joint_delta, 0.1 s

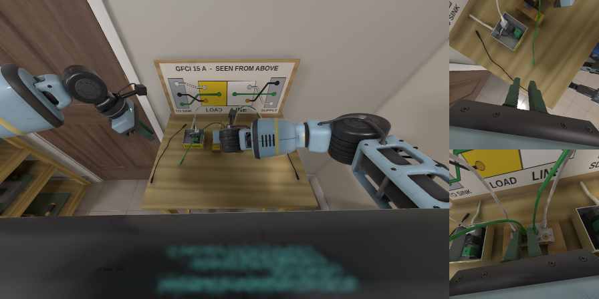R joints 89 15 -104 89 24 -67 93, 585 -15 68, 76 6 -65, 8 -100 0, 13. L joints 106 58 -96 107 97 -69 -23, 475 248 181, 14 -29 -95, -94 -34 -3, 18. Torso joints 499. Base. Head -1 52. Camera 113 -1 557, 61 -1 -79, -2 -100 0

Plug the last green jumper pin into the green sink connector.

R498507500517495490505500 L492475479546411522670500 B500500500
